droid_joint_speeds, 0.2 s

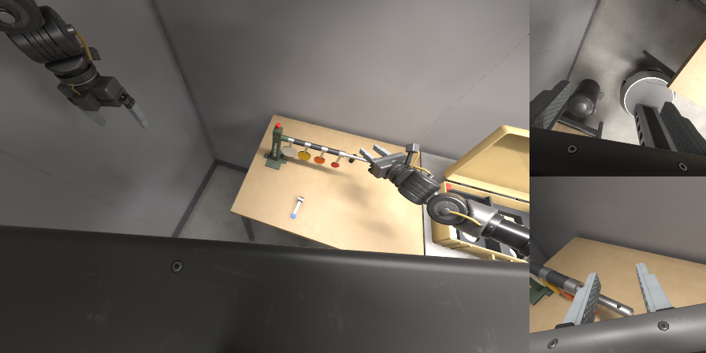R joints 22 64 -64 110 17 -20 -122, 555 -346 209, 88 30 -37, 33 -94 2, 44. L joints -40 135 27 113 -56 21 146, 465 416 389, 0 0 -100, 0 -100 0, 110. Torso joints 919. Camera 115 5 776, 47 3 -88, 7 -100 0

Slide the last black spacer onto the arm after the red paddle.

[0.68, -0.08, -0.06, -0.99, -1.28, 1.17, 0.16, 0.60, 0.00, 0.00, 0.00, -0.01, 0.00, 0.00, -0.01, 0.00, 0.000]
